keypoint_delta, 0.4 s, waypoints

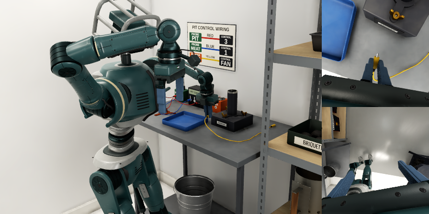R 16 311 957, 0 100 0, -45 0 -89, 110. L 226 642 1734, 9 99 11, 77 0 -64, 12. Base. Camera 752, -2 32 95, 100 5 0

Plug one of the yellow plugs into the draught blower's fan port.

R500500500 L441507600491500503511500490 B500500500
